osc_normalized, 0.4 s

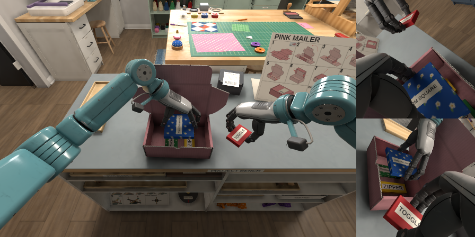R 441 -180 953, 4 4 -100, 71 71 5, 40, tips 16 16 124, 21 71 125, 5 71 126. L 514 -6 904, -1 -1 -100, 3 100 -1, 96, tips 15 12 123, 21 -102 125, 4 -101 125. Base. Head 0 48. Camera 159 -1 1330, 67 0 -74, 0 -100 0

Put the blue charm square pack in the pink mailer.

[0.000, 0.000, 0.000, 0.000, 0.000, 0.000, 0.48, 0.000, 0.000, 0.000, 0.000, 0.000, 0.000, 0.000, 0.000, 0.000, 0.005, -0.014, -0.372, 0.000, -0.010, -0.022, -0.73, 0.000, 0.000, 0.000, 0.000, 0.000, 0.000, 0.000, 0.000, 0.000, 0.000, 0.000, 0.000, 0.000, 0.000]
